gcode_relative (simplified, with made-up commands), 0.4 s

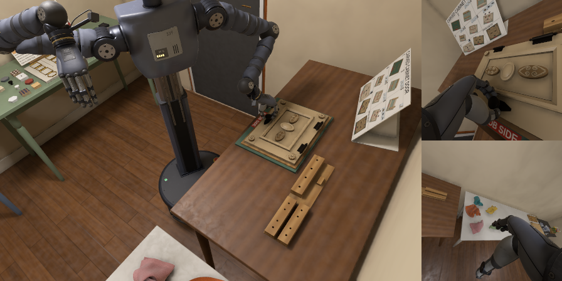R 402 -300 563, 0 0 -100, 100 0 0, 96, tips 15 -12 123, 21 106 124, 4 106 125, -13 107 122, -28 104 102. L 286 388 62, 0 1 -100, -25 -97 -1, 27, tips 14 -25 125, 24 -67 126, 6 -68 126, -10 -40 66, -22 -39 59. Base. Camera 1214 -179 1052, -67 18 -72, 37 92 -11

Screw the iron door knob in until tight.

T2 G91 G1 X0.7 Y0.4 Z-0.2 A0.1 B0.4 C-42.5 S10.5
T2 M100 (thumb) -0.4 -8.2 -1.9
T2 M100 (index) -0.9 4.7 -1.0
T2 M100 (middle) -0.6 3.7 -1.1
T2 M100 (ring) 0.2 -0.4 -4.9
T2 M100 (little) 0.8 -1.3 -3.3
